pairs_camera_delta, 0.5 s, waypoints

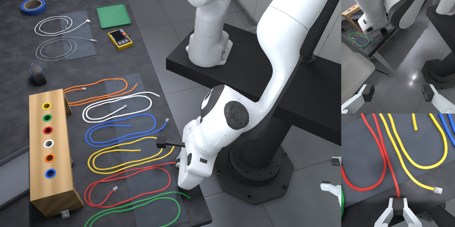R 28 145 879, -44 51 74, 11 -78 61, 0. L 390 145 707, -71 4 70, 59 -50 63, 80. Camera 1579, 1 -61 -79

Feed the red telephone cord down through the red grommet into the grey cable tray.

R: position x=+45 y=-15 z=-2 rotation rx=+0.0 ry=-3.9 rz=-5.6 | L: position x=+0 y=+0 z=+0
